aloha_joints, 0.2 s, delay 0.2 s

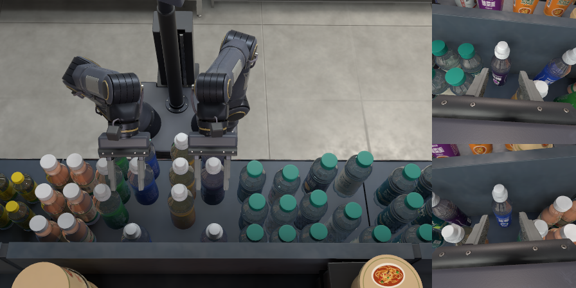R joints -39 26 19 38 124 -91 29, 517 -62 1520, 76 2 -65, 2 -100 0, 53. L joints 106 -20 124 50 164 -74 14, 515 135 1519, 79 0 -61, 0 -100 0, 53. Torso joints 588. Base. Camera 915 130 2553, -44 1 -90, 0 100 1
[1.854, -0.346, 2.156, 0.867, 2.856, -1.298, 0.239, 0.48, -0.673, 0.449, 0.333, 0.658, 2.172, -1.583, 0.501, 0.48, 0.588, 0.000, 0.000, 0.000]

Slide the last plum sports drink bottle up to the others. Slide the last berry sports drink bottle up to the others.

[2.037, -0.501, 2.212, 0.702, 2.858, -1.330, 0.350, 0.48, -0.445, 0.447, 0.459, 0.633, 2.407, -1.408, 0.156, 0.48, 0.588, 0.000, 0.000, -0.001]
